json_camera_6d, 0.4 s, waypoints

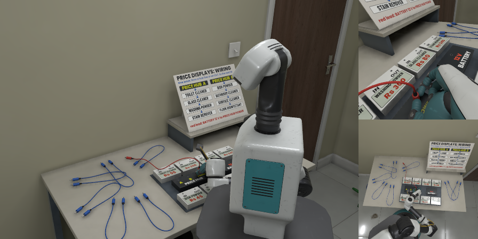R 89 236 1543, -55 49 68, 61 -32 72, 1, tips 19 36 106, 19 58 107, 7 45 63, -10 43 56, -21 42 51. Base. Camera 899, 2 -91 -42
{"arm": {"position": [0.089, 0.236, 1.543], "rotation": [-0.572, -0.812, 0.119, 0.609, -0.323, 0.725], "gripper": 0.001, "thumb": [0.019, 0.036, 0.106], "index": [0.019, 0.058, 0.107], "middle": [0.007, 0.045, 0.063], "ring": [-0.010, 0.043, 0.056], "little": [-0.021, 0.042, 0.051]}, "base": [0.000, 0.000, 0.000]}

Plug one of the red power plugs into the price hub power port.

{"arm": {"position": [0.087, 0.239, 1.546], "rotation": [-0.575, -0.808, 0.130, 0.611, -0.317, 0.726], "gripper": 0.000, "thumb": [0.021, 0.061, 0.088], "index": [0.024, 0.034, 0.089], "middle": [0.007, 0.044, 0.063], "ring": [-0.010, 0.043, 0.056], "little": [-0.021, 0.040, 0.052]}, "base": [-0.001, 0.000, 0.000]}
